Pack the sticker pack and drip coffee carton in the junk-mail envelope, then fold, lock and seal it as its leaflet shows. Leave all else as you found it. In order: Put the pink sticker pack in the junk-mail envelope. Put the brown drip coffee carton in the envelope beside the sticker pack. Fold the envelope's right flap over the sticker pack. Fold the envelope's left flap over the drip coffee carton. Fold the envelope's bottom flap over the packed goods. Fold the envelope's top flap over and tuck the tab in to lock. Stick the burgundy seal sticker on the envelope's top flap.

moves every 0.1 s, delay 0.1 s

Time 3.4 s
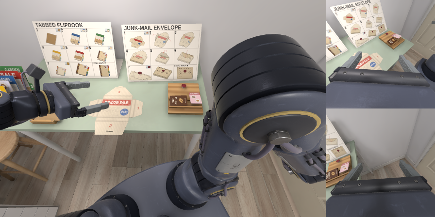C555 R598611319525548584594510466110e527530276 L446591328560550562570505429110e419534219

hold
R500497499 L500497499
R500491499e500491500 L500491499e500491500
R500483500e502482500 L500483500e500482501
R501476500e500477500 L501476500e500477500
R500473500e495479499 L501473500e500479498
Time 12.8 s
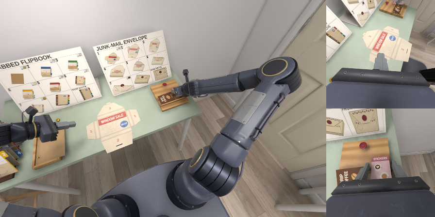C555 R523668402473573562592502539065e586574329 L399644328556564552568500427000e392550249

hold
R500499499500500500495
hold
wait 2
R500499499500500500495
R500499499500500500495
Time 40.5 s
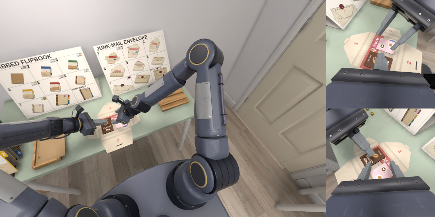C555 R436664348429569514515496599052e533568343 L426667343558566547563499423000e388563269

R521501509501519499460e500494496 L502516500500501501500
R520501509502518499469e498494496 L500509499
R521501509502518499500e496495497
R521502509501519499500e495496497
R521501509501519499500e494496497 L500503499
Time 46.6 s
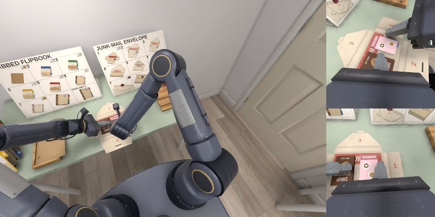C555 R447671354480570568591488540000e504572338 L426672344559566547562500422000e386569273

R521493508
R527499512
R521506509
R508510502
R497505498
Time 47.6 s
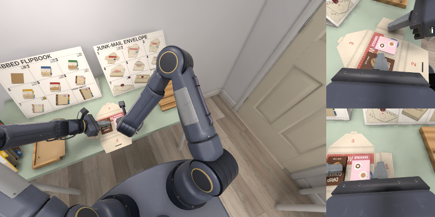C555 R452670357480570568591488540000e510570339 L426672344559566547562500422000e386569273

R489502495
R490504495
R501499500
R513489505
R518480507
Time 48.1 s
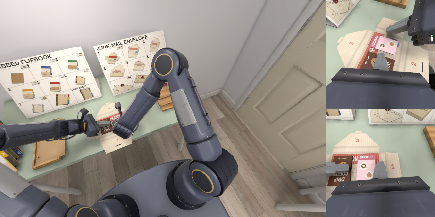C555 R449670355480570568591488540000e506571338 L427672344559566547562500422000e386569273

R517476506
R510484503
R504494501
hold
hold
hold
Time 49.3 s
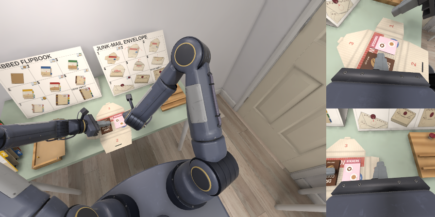C555 R462664361480570568591488540000e520562338 L426672344559566547562500422000e386569273

R506519502
R497515498
R492507496
R489497495
R490491495
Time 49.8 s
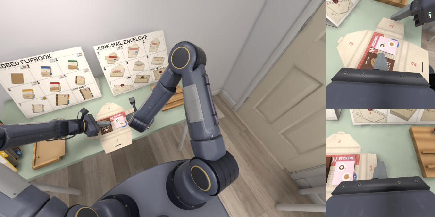C555 R463671361480570568591488540000e519568341 L426672344559566547562500422000e386569273

R490488495
R489488494
R488488494
R486488493
R484491493
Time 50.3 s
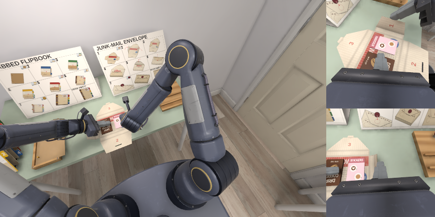C555 R457665359480570568591488540000e516565338 L426672344559566547562500422000e386569273

R483493492
R490497495
R497498498
hold
hold
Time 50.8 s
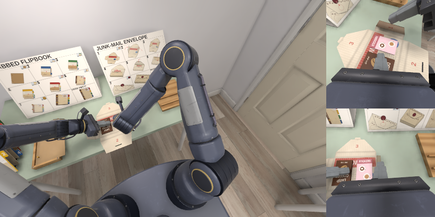C555 R451662356480570568591488540000e512564336 L426672344559566547562500422000e386569273

hold
R500500499
R497502498
R491505495
R487508494
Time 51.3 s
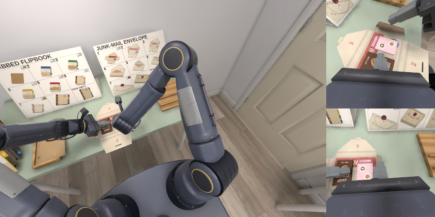C555 R450663356480570568591488540000e512564336 L426672344559566547562500422000e386569273

R488510494e486513504
R492512495
R496512497
R499512499
R502511501
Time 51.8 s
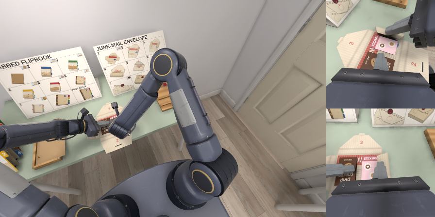C555 R445670354480570568591488540000e505570337 L426672344559566547562500422000e386569273

R506504502
R509494503
R516492506
R525496510
R525504510
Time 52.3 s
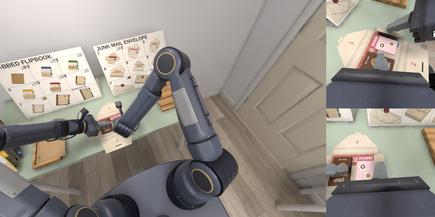C555 R450670356480570568591488540000e508570339 L426672344559566547562500422000e386569273

R513510505
R501509500
R494501497
R491495495
R489493494
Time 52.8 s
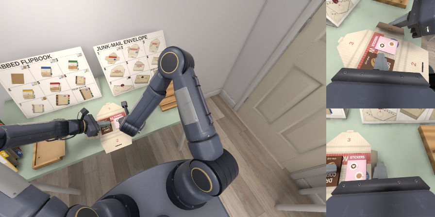C555 R454672358480570568591487539000e511571340 L426672344559566547562500422000e386569273

R487495494
R488497494
R488499494
R488503494
R495502497
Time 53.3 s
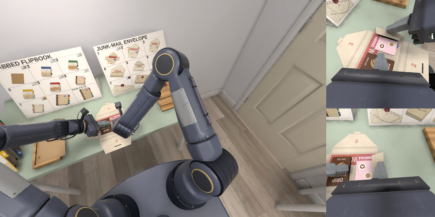C555 R448671355480570568591488540000e507571338 L426672344559566547562500422000e386569273

R507494502
R516485506
R518477508
R514480505
R507488502
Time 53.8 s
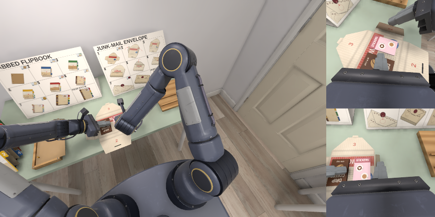C555 R452665357480570568591488540000e512567338 L426672344559566547562500422000e386569273

hold
hold
hold
hold
R504508502499500504500
R508517503497500507500
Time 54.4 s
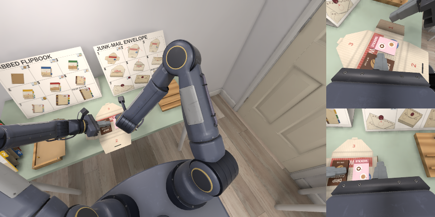C555 R453663357479570568591489540000e514564337 L426672344559566547562500422000e386569273

R507523502497500507500
R504523500497500507500
R500517499
R498510498
R496504498
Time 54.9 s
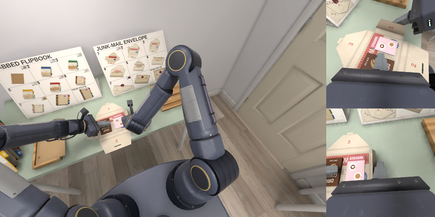C555 R455674358472571565592500540000e517572343 L426672344559566547562500422000e386569273

R496501498
R498499498
R499498499
R499496499
R499495498
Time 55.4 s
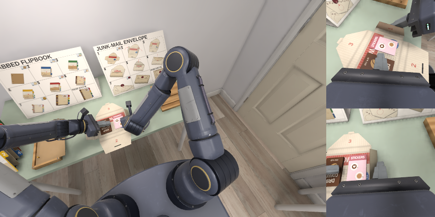C555 R454674358472571565592500540000e515573343 L426672344559566547562500422000e386569273

R498495498
R498496498501500499500
R497495498501500498500
R496495498501500498500
R495495497501499498500
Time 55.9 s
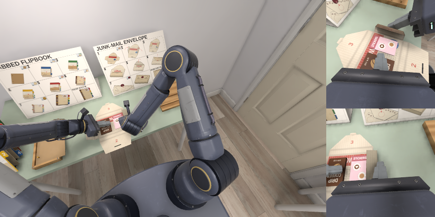C555 R453672357474571566592497539000e514571342 L426672344559566547562500422000e386569273

R495497497501499498500
R497498498
hold
hold
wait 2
R500500500
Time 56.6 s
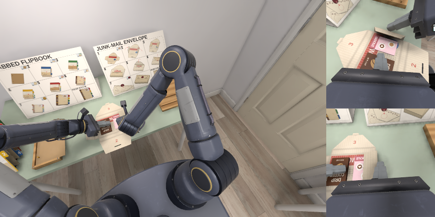C555 R451671356475571566591495540000e512570340 L426672344559566547562500422000e386569273

hold
hold
R497500499502500496500
R493499497503500493500
R490499495
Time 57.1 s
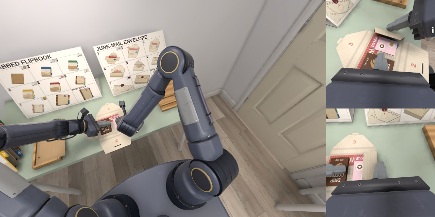C555 R450671356477570567591491540000e510571340 L426672344559566547562500422000e386569273

R492501495
R493503496
R494503497
R502497500
R512489504500500500500
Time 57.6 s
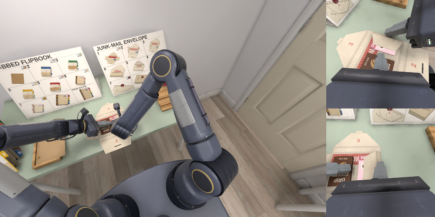C555 R446672354479570568591488540000e505572338 L426672344559566547562500422000e386569273

R518480507
R516476507
R510483504
hold
hold
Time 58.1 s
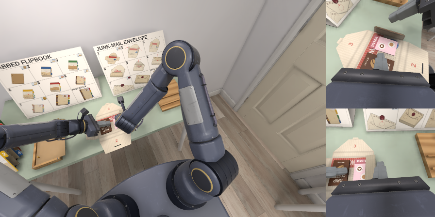C555 R452663357479570568591488540000e514564337 L426672344559566547562500422000e386569273

hold
hold
R496497499502494503500 L500494498498498501500
R492496498504487506500 L499483498498496502500
R491495497504483508500 L498477500498491503500
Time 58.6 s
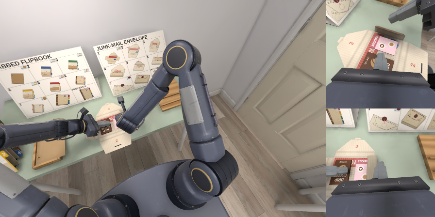C555 R451663357473569568589490545000e515564337 L426671344558567547564499423000e387568272

R490494496503483508500 L494480498498485505500
R489494497502483508500 L488487497497483505500
R489495497501483508500 L483493496497482505500
R489495497500483507500 L482498497497482504500
R489495497499482507500 L480500496497482504500
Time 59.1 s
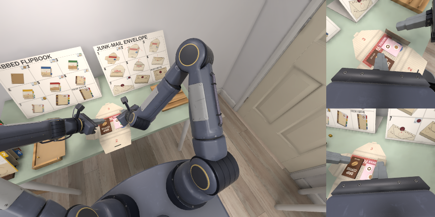C555 R445660356445560557571499570000e524566341 L420663343537573557582502443000e391557265

R488495497499482507500 L479502495498482504500
R488497497498483506500 L480503495498482503500
R487498497496482505500 L480503494498482502500
R488499498496482504500 L480502495499482502500
R489501498495482502500 L479502495500481503500
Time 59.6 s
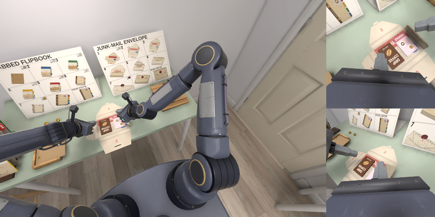C555 R438659354423555533545509589000e538572346 L409665341513577562596505473000e382562254

R488503498494482501500 L478501495501481503500
R488504498494482500500 L478501495502481502500
R490506498495483498500 L479502495503482502500
R491507498495483497500 L479502495503482502500
R492507498494483496500 L480503495503482502500
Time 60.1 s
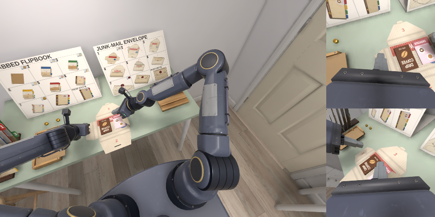C555 R432661354418558501514518597000e544581350 L397666338488576564599509508000e372575246

R494509498495483495500 L482507495503482503500
R496510498496483494500 L485511495504483503500
R497511498496483493500 L490515496503486503500
R499511499496483493500e479515504 L494517498502490502500
R500510499497483492500e478515503 L498514499501495501500
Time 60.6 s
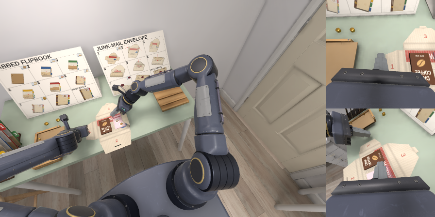C555 R429667353429565471486526595000e538588353 L389672336466571562592512537000e367586248

R501510499497483492500e475515502 L501509499
R501510498498484492500 L501503499
R502510499499485493500 L501503499
R502508499499490495500
R501506499
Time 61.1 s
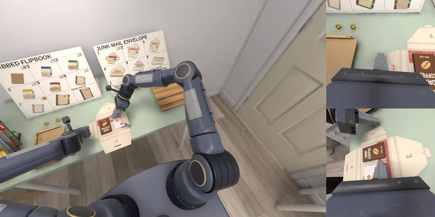C555 R429672353449571452464533587000e524595354 L388674336464570561591512540000e366591250

R501504499
hold
hold
R501504499 L504502501
R501505499 L507501503499501500500
L510501504
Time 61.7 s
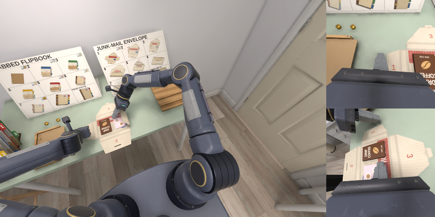C555 R430673353451572450462534586000e522597354 L388674336463570561591512540000e366592251

L510501504
R500505499 L507501503
L505500502
L504499502
L503497502
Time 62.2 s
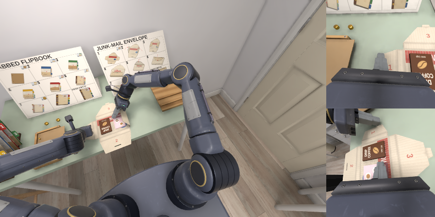C555 R430673353451571450462535586000e522597354 L391674337463570561591513540000e366592254

L503495501
L504493501
L505492502
L507491502
L508489503
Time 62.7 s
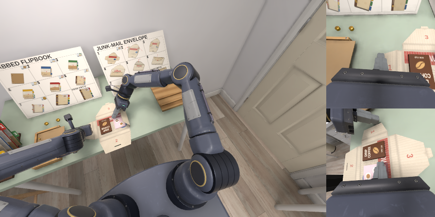C555 R430673353451571450462535586000e523597354 L391672338463571561591513540000e367590253

L507490502
L499498499
L492508496
L492512496
L499511498
